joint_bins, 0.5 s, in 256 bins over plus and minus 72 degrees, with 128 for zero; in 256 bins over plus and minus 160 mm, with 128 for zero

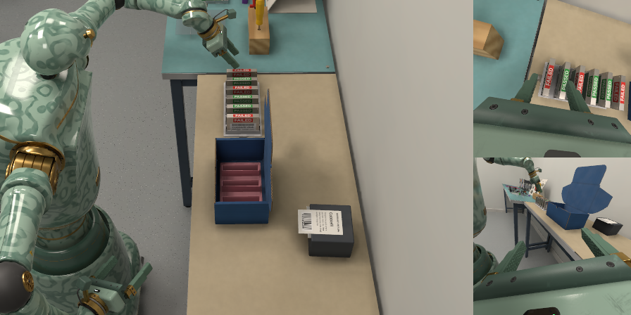R joints -3 107 -61 120 17 81 134, 288 -325 91, 50 86 -7, 80 -43 42, 110. L joints 62 77 -50 113 -139 76 15, 552 412 129, 58 0 -82, 1 -100 0, 56. Torso joints 248. Base. Camera 537 -1103 1375, 1 66 -75, 100 -1 0

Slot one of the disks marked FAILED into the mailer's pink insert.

128 128 128 128 128 128 128 255 126 125 127 123 127 124 127 79 128 128 128 128
